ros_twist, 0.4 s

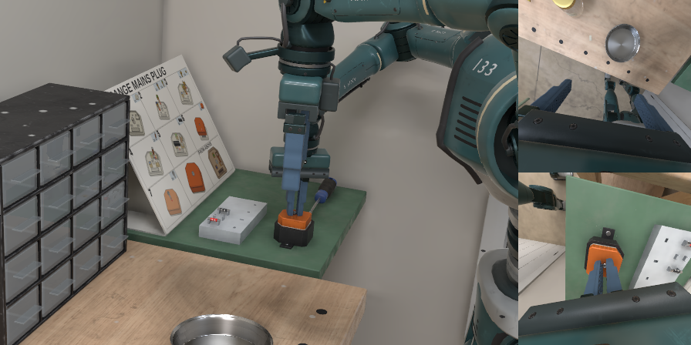R 388 -283 63, 0 -1 -100, 97 24 0, 8. L 364 262 341, 0 0 -100, 0 -100 0, 110. Base. Camera 304 1292 694, 9 -94 -34, -99 -13 7

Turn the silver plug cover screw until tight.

right_twist: {linear: {x: -0.001, y: -0.001, z: 0.000}, angular: {x: 0.01, y: 0.00, z: -0.80}}
right_gripper: {position: 0.023}
left_twist: {linear: {x: 0.000, y: 0.000, z: 0.000}, angular: {x: 0.00, y: 0.00, z: 0.00}}
left_gripper: {position: 0.110}
cmd_vel: {linear: {x: 0.000, y: 0.000}, angular: {z: 0.000}}
